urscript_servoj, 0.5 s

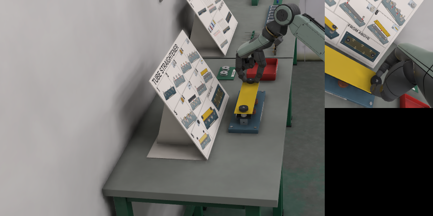R joints 22 3 118 15 -85 -22, 549 -108 934, 1 0 -100, 100 6 1, 11, tips 20 35 148, 21 76 149, 8 53 76, -13 51 67. Torso joints 713. Base. Camera 35 1573 1749, 41 -79 -46, -91 -41 -11
servoj([0.3774, 0.0451, 2.0514, 0.2677, -1.4892, -0.3777])
rq_move(231)
set_thumb([0.020, 0.035, 0.148])
set_index([0.021, 0.076, 0.149])
set_middle([0.008, 0.053, 0.076])
set_ring([-0.013, 0.051, 0.067])
set_torso([0.713])
set_base([0.000, 0.000, 0.0000])

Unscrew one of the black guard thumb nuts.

servoj([0.4618, 0.1287, 1.9494, 0.5109, -1.6234, -0.7685])
rq_move(255)
set_thumb([0.021, 0.052, 0.143])
set_index([0.023, 0.061, 0.144])
set_base([0.000, 0.000, -0.0001])
